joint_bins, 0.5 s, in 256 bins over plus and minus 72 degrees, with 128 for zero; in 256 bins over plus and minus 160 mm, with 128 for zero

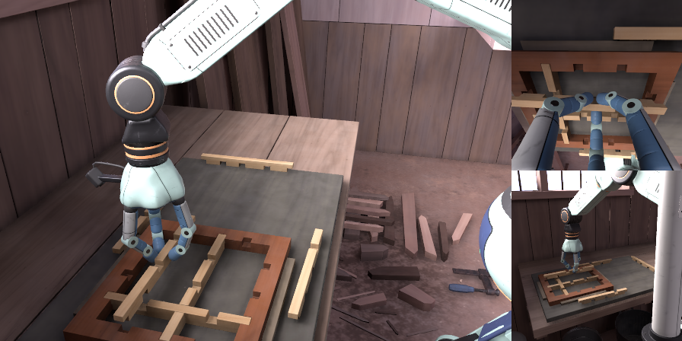R joints -37 53 68 -2 55 140, 471 388 68, -6 2 -100, -20 -98 -1, 14, tips 0 -15 146, 9 3 146, -18 10 147. Torso joints 274. Base. Camera 31 815 505, 48 -75 -45, -84 -53 0

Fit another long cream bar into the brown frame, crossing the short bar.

128 130 128 128 125 126 0 128 128 128 128 128 128 128 128 128 128 128 128 128
